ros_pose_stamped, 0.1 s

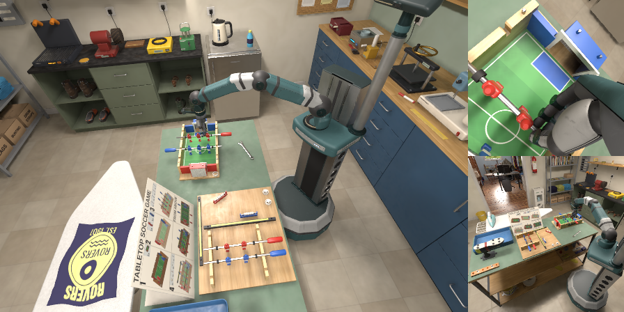R 570 -396 96, 26 56 -79, -44 -66 -61, 2, tips 17 37 124, 22 54 125, 5 54 125. Base. Camera 975 611 1053, -35 -58 -74, -83 56 -4
pose: {position: {x: 0.5697, y: -0.3959, z: 0.0956}, orientation: {x: -0.910, y: 0.258, z: -0.053, w: 0.320}}
gripper: {position: 0.0025}
thumb: {thumb_x: 0.0168, thumb_y: 0.0366, thumb_z: 0.1241}
index: {index_x: 0.0220, index_y: 0.0539, index_z: 0.1253}
middle: {middle_x: 0.0048, middle_y: 0.0542, middle_z: 0.1251}
base: {forward: 0.0000, left: 0.0000, turn_left: 0.000}

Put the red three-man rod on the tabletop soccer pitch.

pose: {position: {x: 0.5692, y: -0.3963, z: 0.0885}, orientation: {x: -0.908, y: 0.260, z: -0.046, w: 0.324}}
gripper: {position: 0.0000}
thumb: {thumb_x: 0.0190, thumb_y: 0.0538, thumb_z: 0.1180}
index: {index_x: 0.0204, index_y: 0.0423, index_z: 0.1204}
middle: {middle_x: 0.0049, middle_y: 0.0476, middle_z: 0.1218}
